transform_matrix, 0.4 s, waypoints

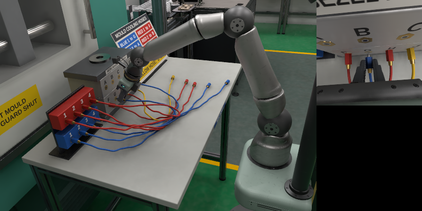R 638 47 70, 50 -1 -87, -2 -100 0, 16. Base. Camera 47 943 664, 37 -77 -52, -92 -39 -8
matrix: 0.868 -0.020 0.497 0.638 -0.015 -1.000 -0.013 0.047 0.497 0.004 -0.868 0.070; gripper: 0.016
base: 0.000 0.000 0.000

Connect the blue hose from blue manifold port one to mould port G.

matrix: 0.867 -0.020 0.499 0.653 -0.016 -1.000 -0.013 0.047 0.499 0.003 -0.867 0.070; gripper: 0.000
